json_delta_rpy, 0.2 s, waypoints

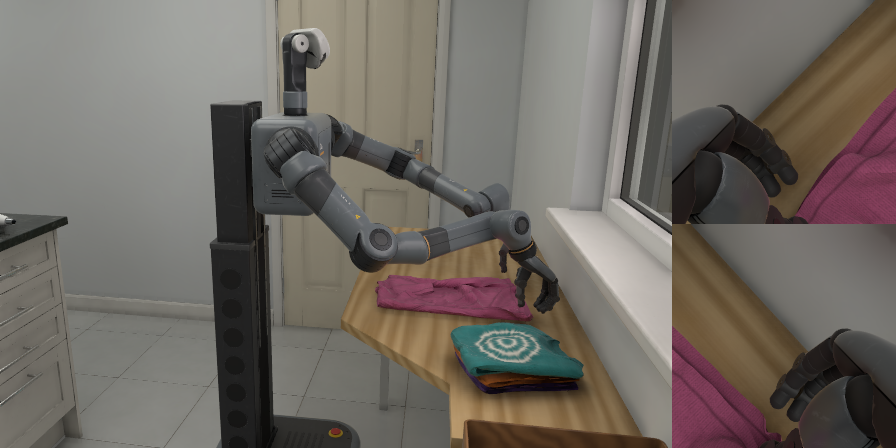R 675 -122 50, -16 -3 -99, 97 18 -16, 27, tips 17 25 124, 25 68 125, 6 68 125, -14 68 121. L 667 124 49, -17 2 -99, -97 19 17, 27, tips 17 -25 123, 25 -68 124, 6 -69 124, -15 -69 121. Base. Camera 377 -1522 614, -14 96 -26, 99 14 0

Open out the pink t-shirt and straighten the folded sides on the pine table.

{"right": {"position": {"x": -0.3, "y": 0.1, "z": 8.5}, "grip": 0.29, "thumb": {"thumb_x": 0.1, "thumb_y": -0.2, "thumb_z": 0.0}, "index": {"index_x": 0.0, "index_y": 0.6, "index_z": 0.0}, "middle": {"middle_x": 0.0, "middle_y": 0.2, "middle_z": 0.0}, "ring": {"ring_x": 0.1, "ring_y": 0.4, "ring_z": 0.0}}, "left": {"position": {"x": -0.9, "y": 0.1, "z": 7.8}, "grip": 0.29, "thumb": {"thumb_x": 0.0, "thumb_y": 0.6, "thumb_z": 0.0}, "index": {"index_x": 0.0, "index_y": -0.8, "index_z": 0.0}, "middle": {"middle_x": 0.0, "middle_y": -0.6, "middle_z": 0.0}, "ring": {"ring_x": 0.0, "ring_y": -0.6, "ring_z": 0.0}}}
